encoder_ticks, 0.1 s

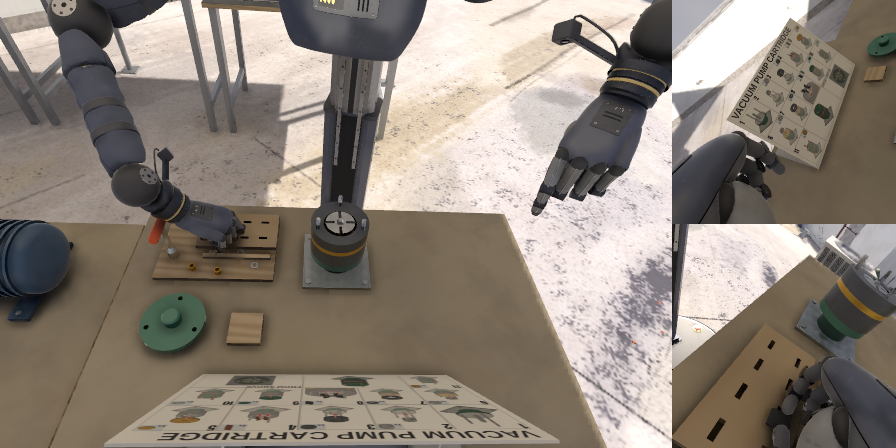R joints 62 43 -99 81 117 -54 -86, 428 -170 859, -10 -2 -99, -29 96 2, 4, tips 18 33 107, 19 59 108, 7 45 64, -10 42 58, -22 41 52. L joints 63 98 -64 125 90 -50 4, 421 370 1150, 0 0 -100, -91 42 0, 45, tips 15 -5 125, 15 -86 125, 6 -43 74, -10 -41 66, -21 -39 60. Torso joints 837. Base. Camera 864 145 1490, -65 -11 -75, -23 97 6
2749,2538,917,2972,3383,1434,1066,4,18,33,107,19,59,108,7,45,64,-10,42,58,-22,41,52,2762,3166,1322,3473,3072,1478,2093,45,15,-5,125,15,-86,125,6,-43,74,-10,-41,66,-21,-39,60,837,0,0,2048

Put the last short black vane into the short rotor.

2756,2542,919,2983,3381,1430,1076,1,18,35,105,19,55,106,7,45,64,-10,41,58,-22,41,52,2762,3165,1322,3473,3073,1479,2093,31,15,-15,125,15,-74,125,6,-43,75,-10,-41,66,-21,-39,59,837,0,0,2048
